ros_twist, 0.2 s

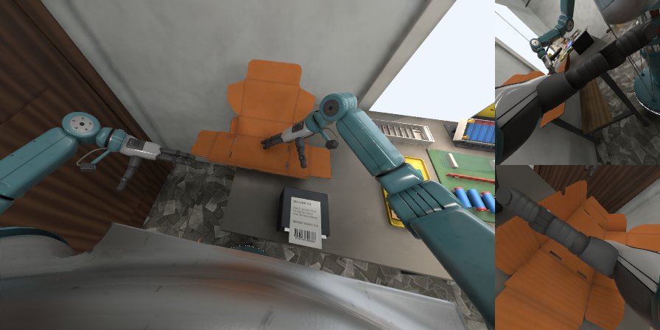R 522 -75 806, -1 -19 -98, 9 98 -19, 96, tips 122 1 32, 26 143 97, 4 158 97. L 366 339 819, 5 -20 -98, -20 96 -21, 96, tips 122 -2 32, 27 -143 97, 4 -153 102. Base. Camera 150 14 1303, 50 10 -86, 20 -98 0

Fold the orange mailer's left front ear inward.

right_twist: {linear: {x: 0.011, y: 0.019, z: 0.017}, angular: {x: 0.21, y: -0.06, z: 0.04}}
right_gripper: {position: 0.096}
right_thumb: {thumb_x: 0.000, thumb_y: 0.000, thumb_z: 0.000}
right_index: {index_x: 0.001, index_y: -0.005, index_z: 0.011}
right_middle: {middle_x: 0.003, middle_y: 0.027, middle_z: -0.033}
left_twist: {linear: {x: -0.019, y: -0.071, z: -0.037}, angular: {x: 0.28, y: 0.05, z: -0.13}}
left_gripper: {position: 0.096}
left_thumb: {thumb_x: 0.000, thumb_y: 0.000, thumb_z: 0.000}
left_index: {index_x: 0.000, index_y: 0.000, index_z: 0.000}
left_middle: {middle_x: 0.000, middle_y: 0.000, middle_z: 0.000}
cmd_vel: {linear: {x: 0.000, y: 0.000}, angular: {z: 0.00}}
